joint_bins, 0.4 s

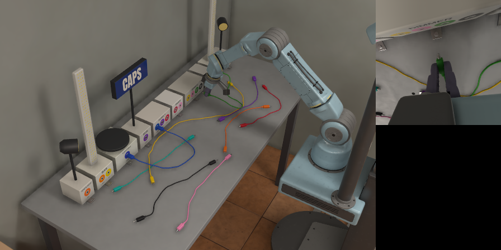R joints -3 44 -13 91 10 38 -32, 671 -47 60, 25 1 -97, 2 -100 -1, 11. Torso joints 464. Base. Camera -167 1444 1286, 41 -65 -64, -84 -54 1

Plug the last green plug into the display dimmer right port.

134 143 129 103 124 140 125 0 128 128 128 128
